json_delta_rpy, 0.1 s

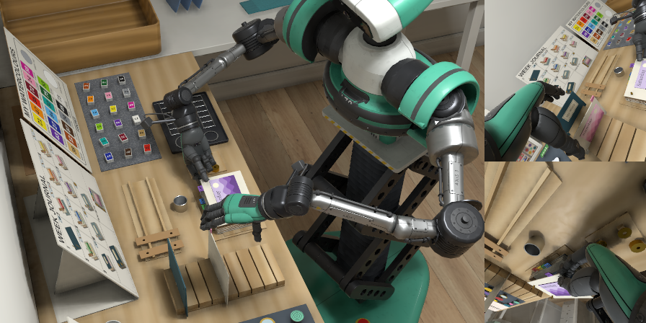R 420 -189 58, 17 97 -16, -8 -14 -99, 0, tips 15 42 124, 24 53 125, 7 54 125, -10 43 56, -22 42 51. L 539 90 206, 12 -19 -98, -56 80 -22, 96, tips 15 12 123, 21 -106 124, 4 -106 125, -13 -107 122, -28 -104 102. Base. Camera 1242 1022 1553, -44 -56 -70, -79 61 1

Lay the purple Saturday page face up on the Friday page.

{"right": {"position": {"x": 0.2, "y": 0.4, "z": 0.2}, "rotation": {"roll": -0.8, "pitch": 0.4, "yaw": 0.0}}}
